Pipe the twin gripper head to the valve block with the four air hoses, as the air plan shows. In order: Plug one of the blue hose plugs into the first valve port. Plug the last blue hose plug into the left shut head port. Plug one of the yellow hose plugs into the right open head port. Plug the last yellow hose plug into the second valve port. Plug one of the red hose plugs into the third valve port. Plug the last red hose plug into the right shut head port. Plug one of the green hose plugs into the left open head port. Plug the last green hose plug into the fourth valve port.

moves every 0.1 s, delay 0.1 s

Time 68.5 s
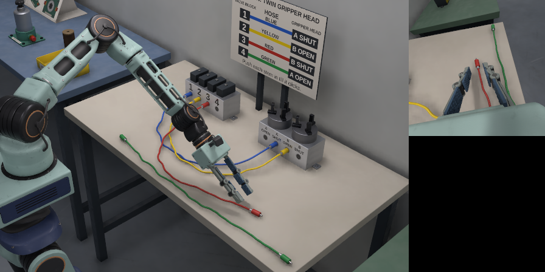C536 R524779567560565453438500421036e420677626

R503503497
R509509493
R514515489500499500491
R515518487
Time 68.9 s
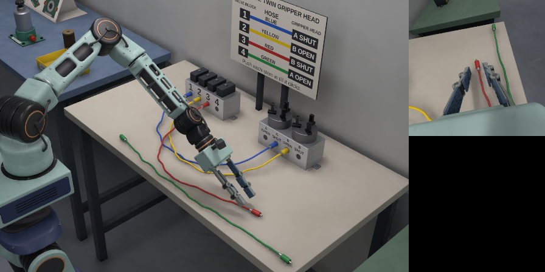C536 R527782565560565453438500421036e423679625

R513516489
R509513493
R505509496
hold
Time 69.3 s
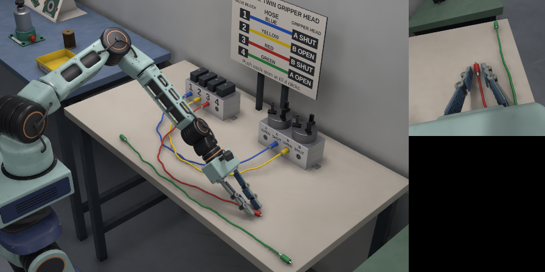C536 R532788561560565453439500421027e429686623

hold
R501502499500500500473
hold
R500501499
